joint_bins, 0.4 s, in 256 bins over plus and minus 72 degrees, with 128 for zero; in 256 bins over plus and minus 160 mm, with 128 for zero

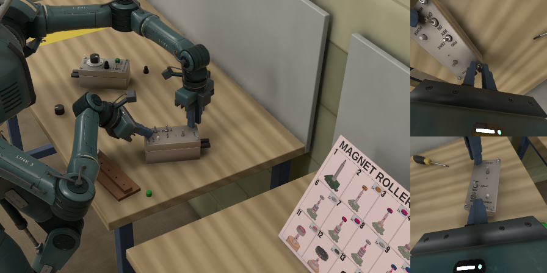R joints 67 17 -88 118 -157 77 70, 432 80 82, 64 40 -66, 53 -85 0, 0. L joints 86 26 -87 73 -94 90 -169, 555 142 85, 0 0 -100, 58 81 0, 15. Torso joints 397. Base. Camera 687 -1362 1247, -5 78 -63, 100 8 2

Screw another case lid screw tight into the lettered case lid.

128 128 128 128 128 128 128 1 129 128 128 128 128 129 139 35 128 128 128 128
